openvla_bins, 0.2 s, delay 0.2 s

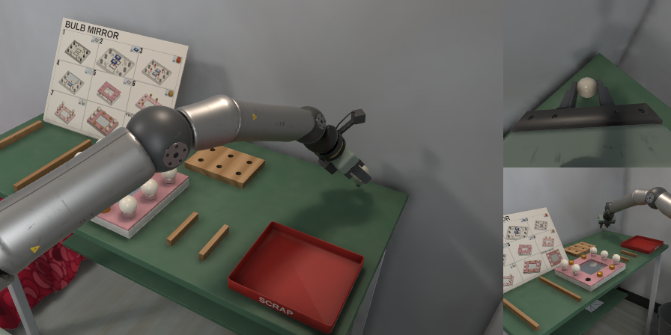R 256 12 1092, 64 44 63, 35 56 -75, 36. Base. Camera 702, 3 -81 -58

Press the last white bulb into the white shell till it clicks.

81 128 119 128 131 131 57 128 128 128
